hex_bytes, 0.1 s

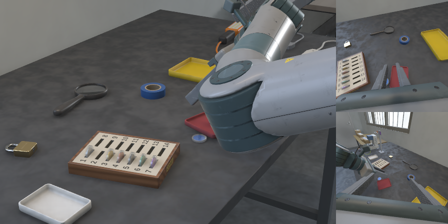R 179 340 1162, -81 50 -31, -29 11 95, 128. L 58 470 1058, -54 75 39, 59 0 81, 29. Camera 552, -1 43 90, 100 1 0

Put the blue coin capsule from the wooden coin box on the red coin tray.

8008008008008008000007F17ED8018357B9789B3C
